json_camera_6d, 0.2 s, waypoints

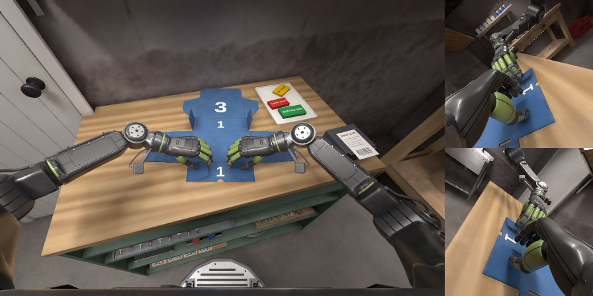R 52 59 622, -43 57 70, -90 -26 -34, 32, tips 15 23 125, 21 70 125, 4 70 125, -12 71 122, -28 73 109. L -69 58 624, 43 56 71, -90 27 33, 32, tips 15 -23 125, 21 -70 125, 4 -70 125, -12 -71 122, -27 -73 110. Base. Head 0 52. Camera 559, 0 -62 -79
{"right": {"position": [0.052, 0.059, 0.622], "rotation": [0.006, 0.780, -0.625, -0.904, -0.263, -0.337], "gripper": 0.032, "thumb": [0.015, 0.023, 0.125], "index": [0.021, 0.070, 0.125], "middle": [0.004, 0.070, 0.125], "ring": [-0.012, 0.071, 0.122], "little": [-0.028, 0.073, 0.109]}, "left": {"position": [-0.069, 0.058, 0.624], "rotation": [0.004, 0.786, -0.618, -0.905, 0.266, 0.332], "gripper": 0.032, "thumb": [0.015, -0.023, 0.125], "index": [0.021, -0.070, 0.125], "middle": [0.004, -0.070, 0.125], "ring": [-0.012, -0.071, 0.122], "little": [-0.027, -0.073, 0.110]}, "base": [0.000, 0.000, 0.000], "head": [-0.001, 0.902]}

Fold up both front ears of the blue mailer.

{"right": {"position": [0.061, 0.042, 0.602], "rotation": [0.006, 0.783, -0.622, -0.917, -0.244, -0.315], "gripper": 0.047, "thumb": [0.015, 0.010, 0.125], "index": [0.021, 0.073, 0.125], "middle": [0.004, 0.074, 0.125], "ring": [-0.012, 0.074, 0.122], "little": [-0.028, 0.076, 0.109]}, "left": {"position": [-0.078, 0.042, 0.604], "rotation": [0.004, 0.786, -0.618, -0.916, 0.251, 0.312], "gripper": 0.047, "thumb": [0.015, -0.012, 0.125], "index": [0.021, -0.074, 0.125], "middle": [0.004, -0.075, 0.125], "ring": [-0.012, -0.075, 0.122], "little": [-0.028, -0.077, 0.109]}, "base": [0.000, 0.000, 0.000], "head": [0.000, 0.900]}
